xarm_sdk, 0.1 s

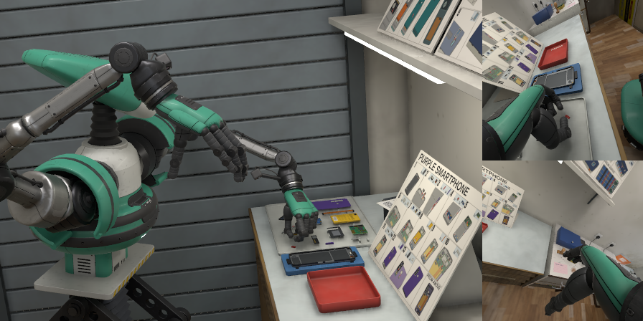R 415 -413 1301, 0 0 -100, 100 0 0, 96, tips 15 -12 123, 21 106 124, 4 106 125, -13 107 122, -28 104 102. L 388 337 872, -14 -13 -98, -66 76 -1, 6, tips 17 -31 106, 18 -62 108, 6 -43 74, -9 -40 66, -21 -39 60. Base. Camera 797 -1554 1650, -26 93 -27, 96 25 -9
right.set_servo_cartesian([414.6, -412.6, 1300.9, -179.8, 0.0, 90.0])
right.set_gripper_position(850)
right.move_thumb(14.9, -12.0, 123.1)
right.move_index(21.1, 105.6, 124.2)
right.move_middle(3.9, 106.3, 125.3)
right.move_ring(-12.5, 106.7, 121.6)
right.move_little(-28.1, 104.4, 102.2)
left.set_servo_cartesian([388.3, 337.1, 871.8, -179.6, -10.8, -139.1])
left.set_gripper_position(57)
left.move_thumb(17.5, -31.4, 105.8)
left.move_index(18.2, -62.4, 107.8)
left.move_middle(6.1, -43.4, 74.1)
left.move_ring(-9.4, -39.7, 66.0)
left.move_little(-20.9, -38.9, 59.9)
base.move(0.0, 0.0, 0.0)

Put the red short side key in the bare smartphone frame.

right.set_servo_cartesian([414.7, -412.8, 1300.8, -179.8, 0.0, 90.0])
left.set_servo_cartesian([388.1, 337.7, 870.5, -179.5, -12.6, -129.6])
left.set_gripper_position(56)
left.move_thumb(17.5, -31.2, 105.9)
left.move_index(18.2, -62.4, 107.7)
left.move_middle(6.0, -43.4, 74.2)
left.move_ring(-9.5, -39.6, 65.4)
left.move_little(-21.1, -39.4, 59.4)
